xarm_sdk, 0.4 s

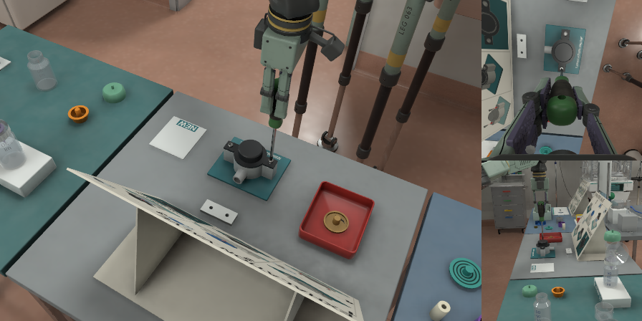R 654 200 220, 1 -1 -100, -90 -43 -1, 31. Camera 1087 561 734, -44 -46 -77, -74 68 2
arm.set_servo_cartesian([654.0, 200.3, 219.5, -179.7, -1.1, -64.8])
arm.set_gripper_position(218)

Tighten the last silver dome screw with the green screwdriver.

arm.set_servo_cartesian([654.5, 200.0, 216.5, -180.2, -1.0, -120.7])
arm.set_gripper_position(151)
